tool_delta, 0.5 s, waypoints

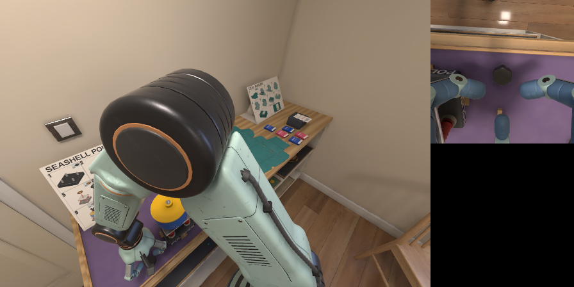R -228 632 174, 1 100 0, -97 1 -26, 42, tips 0 -29 133, 25 15 132, -25 14 132. Base. Camera 1570, 0 64 77, 100 0 0

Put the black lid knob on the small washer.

R499499567500500497499t500500500i500500500m500500500
